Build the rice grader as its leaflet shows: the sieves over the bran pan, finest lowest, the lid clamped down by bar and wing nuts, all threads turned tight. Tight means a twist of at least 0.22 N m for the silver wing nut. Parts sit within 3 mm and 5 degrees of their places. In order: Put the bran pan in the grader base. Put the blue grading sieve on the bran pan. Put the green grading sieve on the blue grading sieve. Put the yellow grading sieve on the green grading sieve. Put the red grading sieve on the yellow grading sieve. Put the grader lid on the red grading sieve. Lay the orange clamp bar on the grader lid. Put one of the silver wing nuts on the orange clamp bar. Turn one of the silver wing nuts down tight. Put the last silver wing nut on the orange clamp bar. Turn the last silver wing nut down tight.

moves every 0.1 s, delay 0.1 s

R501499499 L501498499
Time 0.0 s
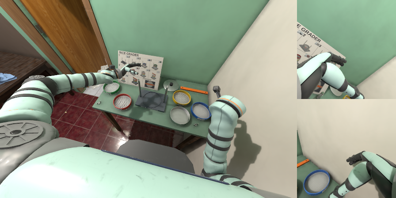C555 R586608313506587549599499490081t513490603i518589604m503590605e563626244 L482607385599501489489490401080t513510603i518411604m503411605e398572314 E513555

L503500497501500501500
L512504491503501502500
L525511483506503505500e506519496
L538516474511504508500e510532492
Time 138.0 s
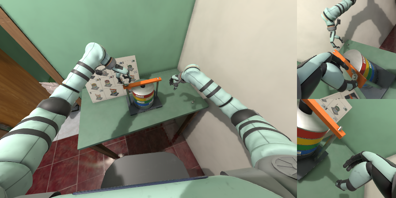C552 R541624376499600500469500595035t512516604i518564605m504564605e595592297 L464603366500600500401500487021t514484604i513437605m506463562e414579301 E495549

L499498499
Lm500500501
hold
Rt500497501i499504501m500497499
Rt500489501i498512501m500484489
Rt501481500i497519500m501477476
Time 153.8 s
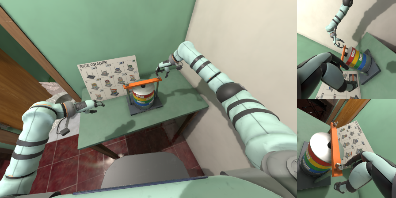C552 R522607385500600500407500537032t513509604i514571606m506536562e579574315 L435611323516590540420536452022t513485604i513436605m506463563e392612234 E495549

R518499487500497500500i498499500
R509499480500497499500i498495500
R499499479500498499500i500493500
R490499482500497500500i502492500
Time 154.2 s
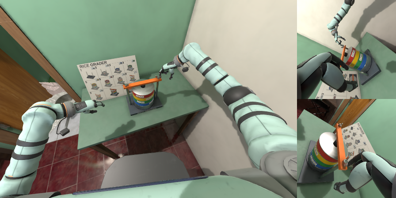C552 R527607378500600500406500534034t513509604i510575605m506536562e586576311 L435611323516590540420536452022t513485604i513436605m506463563e391612234 E495549

R483499489500496500500i503492500
R478499496499496500500i503493500
R481499507499497500500i502499501
R487499516500497500500i501503501
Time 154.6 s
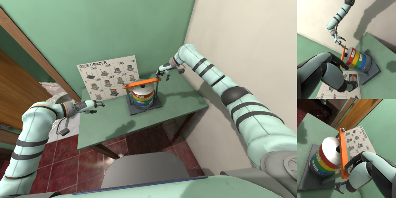C552 R520607377500600500405500530028t513509604i513563605m506536562e583576313 L435610323516590540420536452022t513485604i513436605m506463563e391612234 E495549

R496499520500497500500i500505501
R507499519500497500500i499506500
R516499513501497500500i499507500
R521499504501498500500i498504500
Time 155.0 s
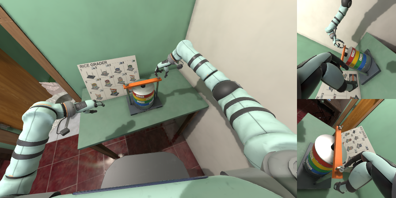C552 R520607385500600499403500525031t513509604i514569606m506536562e575573317 L435611323516590540420536452022t513485604i513436605m506463563e392612234 E495549

R521499495501498500500
R517499486500497500500
R509499481500497500500i499495500
R499499479500498500500i501494500
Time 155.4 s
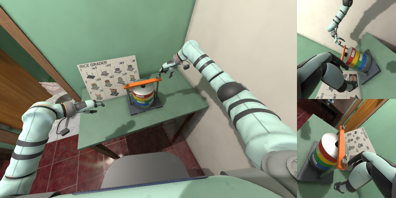C552 R527608382500600500402500521034t513509604i511575605m506536562e579574315 L435611323516590540420536452022t513485604i513436605m506463563e392612234 E495549

R490499482500497500500i502493500
R482499488500496500500i503493500
R479499497499496500500
R481499508499497500500
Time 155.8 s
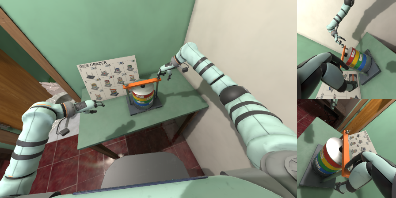C552 R522608377500600500401500517029t513509604i512565605m506536562e581576314 L435611323516590540420536452022t513485604i513436605m506463563e391612234 E495549

R487499516500497500500i501503500
R496499520501497500500i500505500
R502499516501498500500i500506500
R502498507i499506500
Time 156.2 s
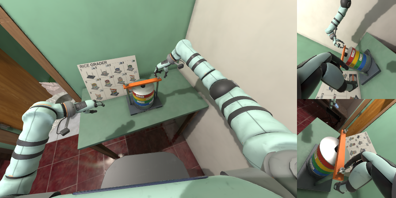C552 R519608385500600500401500512031t513509604i514568605m506536562e570571319 L435611323516590540420536452022t513485604i513436605m506463563e392612234 E495549

R502498501i498503500
hold
Ri499499500
hold
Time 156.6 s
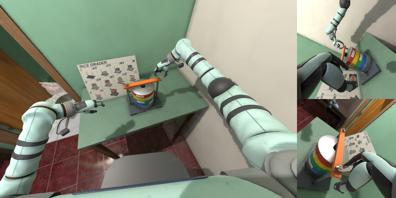C552 R519608386500600500401500512033t513509604i513572605m506536562e569571319 L435611323516590540420536452022t513485604i513436605m506463563e392612234 E495549

hold
Ri500497500
hold
Ri500496501
hold
R502499498
Ri500496500
hold
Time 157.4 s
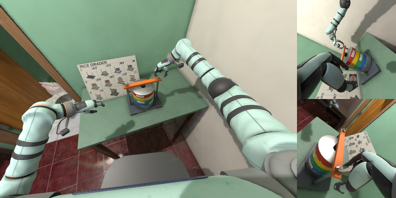C552 R519608386500600500401500512032t513509604i513571606m506536562e570571319 L435611323516590540420536452022t513485604i513436605m506463563e392612234 E495549

hold
Ri500495499
hold
hold
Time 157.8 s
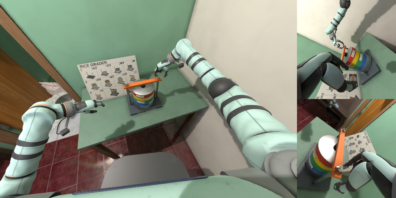C552 R519608386500600500401500512032t513509604i513570605m506536562e570571318 L435611323516590540420536452022t513485604i513436605m506463563e392612234 E495549

hold
Ri500496500
R501498498t500502500i500497500
R496500494t500505500i500499500
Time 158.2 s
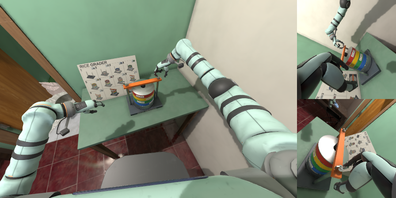C552 R519608385500600500401500512031t513509604i512569605m506536562e570571318 L435611323516590540420536452022t513485604i513436605m506463563e392612234 E495549

R490503490
R491502492t500505500i500501500
Rt500502500i500497500
Rt500510499i501487499m500500499
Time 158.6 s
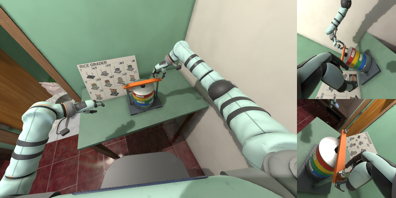C552 R516609383500600500401500512026t513514604i512568605m506536562e570573318 L435611323516590540420536452022t513485604i513436605m506463563e392612234 E495549

Rt500503500i500495500m499500500
Rt500503500i500496500
Rt500502501i500497501m500500501
Rt500503500
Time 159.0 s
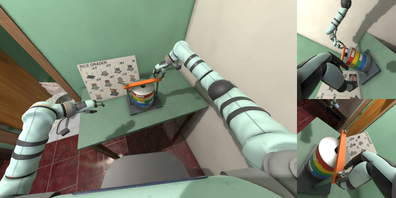C552 R516609383500600500401500512018t513519604i513561605m505536562e570573318 L435611323516590540420536452022t513485604i513436605m506463563e392612234 E495549

Rt500504500i500496500
Rt500505500i500494500
Ri500494500
Rt500504500
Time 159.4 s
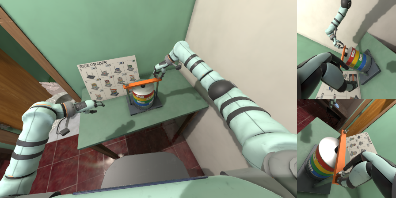C552 R516609383500600500401500512010t513523605i513556606m505536563e570573318 L435611323516590540420536452022t513485604i513436605m506463563e392612234 E495549

Rt500504500i501494500
Rt500503500i500499500
Rt501511497i502487496m500500499
Rt502521492i504477490m500500497
R501499499499501500500t503528487i505471485
R501499499499514499500m500500497
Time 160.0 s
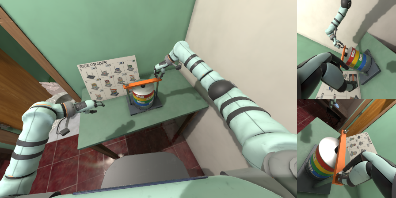C552 R516609383500600500401500512005t513527604i513551605m506536561e570573318 L435611323516590540420536452022t513485604i513436605m506463563e392612234 E495549

R501498500500529499500t502528487i506471485m500500497
R502498500500536500500
R502499500500537501500m500500497
R502499500501537500500
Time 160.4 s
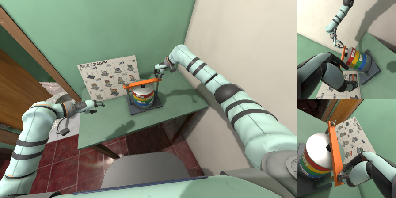C552 R516609383501600499415501552003t513528604i514551605m506537558e577576316 L435611323516590540420536452022t513485604i513436605m506463563e392612234 E495549

R503499500500537500500
R503499500500537500500t505527487m500500498e500503499
R503499500500537500500
R504499500500538500500
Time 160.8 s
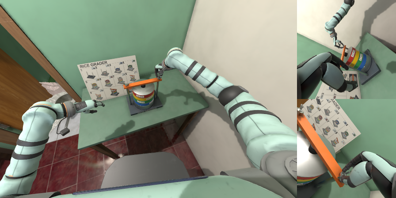C552 R515609383501600499455501589003t509528604i514550605m506537555e581576314 L435611323516590540420536452022t513485604i513436605m506463563e392612234 E495549

R504499500501538500500t509527488m500501498
R505499500501538499500
R505499499500538499500t512527488i504473486
R505500499500538499500
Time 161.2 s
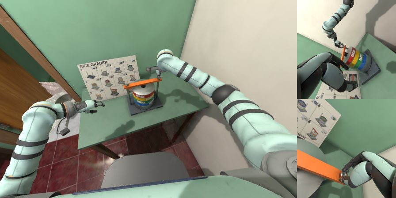C552 R515609383500600499509501600003t506528603i515550605m506538553e575577315 L436611323516590540420536452022t513485604i513436605m506463563e392612234 E495549

R505499498500538499500t515527488
R506499498500539499500
R505499497500537499500t518527488
R503499497500524498500
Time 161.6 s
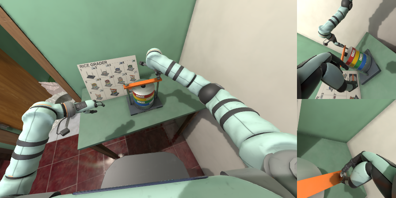C552 R516609383499600500561501580002t504529603i516550605m506538553e562577317 L436611323516590540420536452022t513485604i513436605m506463563e392612234 E495549

R503500497499508498500t519527487
R503499496500493499500
R504499496500481500500t521527487
R504499497499475500500
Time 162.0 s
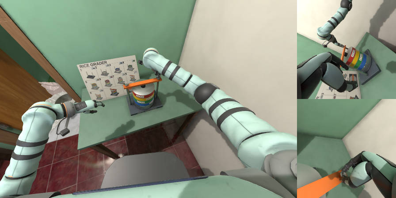C552 R516609383500600501563500578002t505530603i516550606m506538553e558577317 L435611323516590540420536452022t513485604i513436605m506463563e392612233 E495549

R503500498499475499500t513523490i502475488
R502500498500484499500t504509498i500490497
Rt496501499i501500500
Rt495499499i501500499
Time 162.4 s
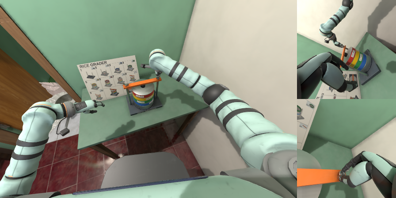C552 R516609383500600500537500593005t510528604i515553606m506538553e566577317 L435611323516590540420536452022t513485604i513436605m506463563e392612234 E495549

R502500499500500500500t496499499i501500499
Rt497499499i500500499
Rt499496500i500504500m500500501
Rt504493501i499506500m500499504
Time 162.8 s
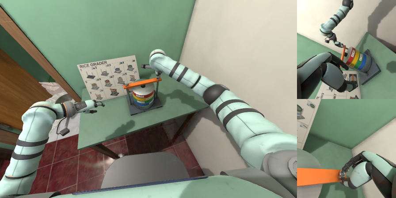C552 R516609383500600500537500593007t506526603i516554605m506538553e567577317 L435611323516590540420536452022t513485604i513436605m506463563e392612234 E495549

Rt505494501i497507500m500500505
Rt505496501i497503500m500500505
Rt503497501i498502500m500500505
R501493499t502495501i499504500m500499504
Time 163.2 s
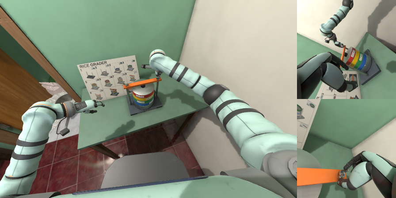C552 R516609383501600500537500593016t511520604i513560606m506537558e567578317 L435611323516590540420536452022t513485604i513436605m506463563e392612234 E495549

R501487499i500505499
R501484498t501497500i500504500m500500502
R501484498i500501500e500490503
R501489499
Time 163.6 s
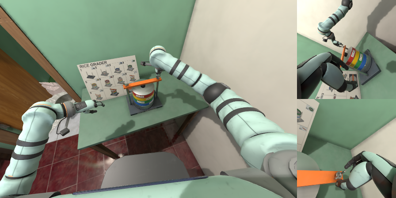C552 R516604383500600500537500593022t512516605i513565605m506536562e566576317 L435611323516590540420536452022t513485604i513436605m506463563e392612234 E495549

hold
hold
hold
R502494495501499500500
R503491488502498500500
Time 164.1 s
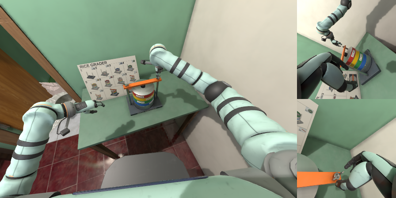C552 R516603383501600500537500593022t512515605i513564605m506537562e567574318 L435611323516590540420536452022t513485604i513436605m506463563e392612234 E495549

R505497477505497500500
R507504467508495500500
R508510461511493499500
R509513458513492499500
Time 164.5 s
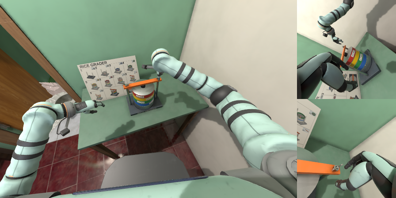C552 R518602374500600508532492594022t512515605i513564605m506537562e575579315 L435611323516590540420536452022t513485604i513436605m506463563e392612234 E495549

R509515457513491499500
R509515457513492499500e529516478
R508513460511493499500e525512480
R507512464509494499500e520511481
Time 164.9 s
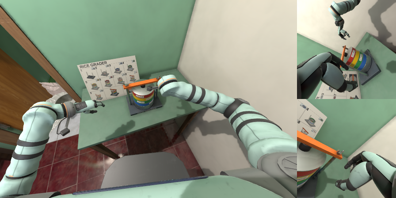C552 R521609355499595531519470594022t512515605i513564605m506537562e591588303 L435611323516590540420536452022t513485604i513436605m506463563e392612234 E495549

R506509473506496499500
R504506481
R502503490500499500500
hold
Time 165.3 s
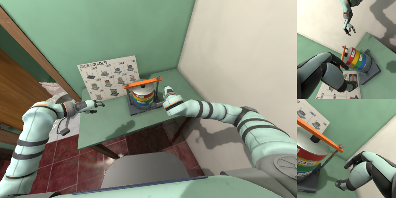C552 R523613345498593538514463592022t512515605i513564605m506537562e594591299 L435611323516590540420536452022t513485604i513436605m506463563e392612235 E495549

hold
hold
hold
hold
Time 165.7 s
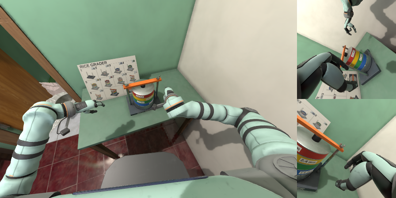C552 R523613345498593537513463592022t512515605i513564605m506537562e595591298 L435611323516590540420536452022t513485604i513436605m506463563e392612234 E495549

hold
hold
hold
hold
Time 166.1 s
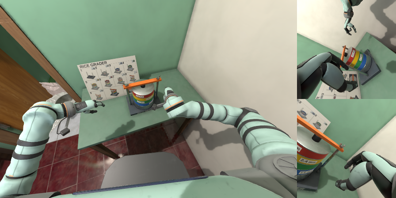C552 R523613345498593537513463592022t512515605i513564605m506537562e595591298 L435611323516590540420536452022t513485604i513436605m506463563e392612234 E495549

hold
hold
hold
hold
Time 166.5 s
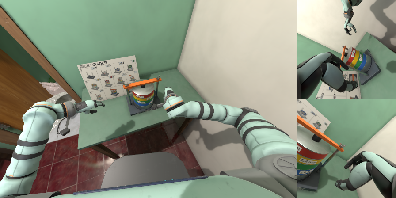C552 R523613345498593537513463592022t512515605i513564605m506537562e595591298 L435611323516590540420536452022t513485604i513436605m506463563e392612234 E495549

done
